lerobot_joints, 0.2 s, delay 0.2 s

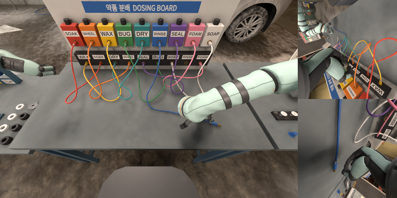R joints 98 55 -108 131 114 -139 139, 373 -278 883, -31 -74 -60, 95 -18 -27, 0, tips 15 33 89, 16 46 91, 5 36 62. L joints 26 63 24 117 127 -106 -58, 472 349 1076, 80 1 -59, 18 95 27, 0, tips 14 -31 91, 15 -47 91, 5 -37 62. Torso joints 215. Base. Head 0 45. Camera 155 1 1328, 58 0 -81, 0 -100 0
{"right_j1.pos": 97.9, "right_j2.pos": 55.2, "right_j3.pos": -108.5, "right_j4.pos": 130.9, "right_j5.pos": 113.9, "right_j6.pos": -138.5, "right_j7.pos": 138.9, "right_grip.pos": 0, "right_thumb_x.pos": 14.6, "right_thumb_y.pos": 33.1, "right_thumb_z.pos": 89.5, "right_index_x.pos": 15.7, "right_index_y.pos": 45.7, "right_index_z.pos": 90.7, "right_middle_x.pos": 5.3, "right_middle_y.pos": 36.3, "right_middle_z.pos": 61.8, "left_j1.pos": 25.8, "left_j2.pos": 62.8, "left_j3.pos": 23.7, "left_j4.pos": 116.9, "left_j5.pos": 127.3, "left_j6.pos": -105.5, "left_j7.pos": -58.5, "left_grip.pos": 0, "left_thumb_x.pos": 14.5, "left_thumb_y.pos": -31.1, "left_thumb_z.pos": 90.6, "left_index_x.pos": 15.4, "left_index_y.pos": -47.5, "left_index_z.pos": 91.4, "left_middle_x.pos": 5.4, "left_middle_y.pos": -36.6, "left_middle_z.pos": 62.1, "t1.pos": 215.2, "forward.pos": 0.0, "left.pos": 0.0, "turn_left.pos": 0.0, "pan.pos": 0.0, "tilt.pos": 45.0}

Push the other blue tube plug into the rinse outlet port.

{"right_j1.pos": 97.8, "right_j2.pos": 55.3, "right_j3.pos": -108.4, "right_j4.pos": 130.9, "right_j5.pos": 113.9, "right_j6.pos": -138.5, "right_j7.pos": 138.9, "right_grip.pos": 10, "right_thumb_x.pos": 13.4, "right_thumb_y.pos": 16.4, "right_thumb_z.pos": 101.6, "right_index_x.pos": 15.1, "right_index_y.pos": 47.5, "right_index_z.pos": 91.3, "right_middle_x.pos": 4.3, "right_middle_y.pos": 34.3, "right_middle_z.pos": 69.4, "left_j1.pos": 25.8, "left_j2.pos": 62.8, "left_j3.pos": 23.7, "left_j4.pos": 116.9, "left_j5.pos": 127.3, "left_j6.pos": -105.5, "left_j7.pos": -58.5, "left_grip.pos": 0, "left_thumb_x.pos": 14.3, "left_thumb_y.pos": -30.9, "left_thumb_z.pos": 90.7, "left_index_x.pos": 15.3, "left_index_y.pos": -47.7, "left_index_z.pos": 91.6, "left_middle_x.pos": 5.3, "left_middle_y.pos": -36.6, "left_middle_z.pos": 62.2, "t1.pos": 215.2, "forward.pos": 0.0, "left.pos": 0.0, "turn_left.pos": 0.0, "pan.pos": 0.0, "tilt.pos": 45.0}
